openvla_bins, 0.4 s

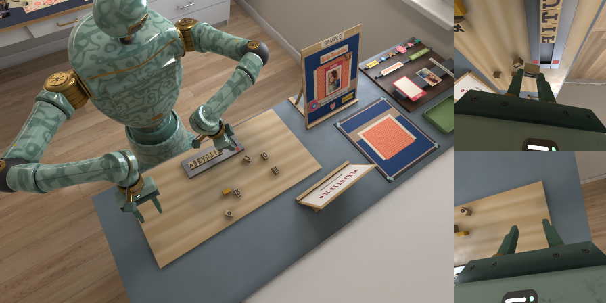R -242 196 771, 20 76 62, -86 43 -25, 50. L 14 -28 930, 41 34 85, -24 -86 46, 29. Base. Camera 913, 3 -47 -88

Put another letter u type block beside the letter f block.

128 128 128 128 128 128 116 110 125 153 129 105 83 3 128 128 128
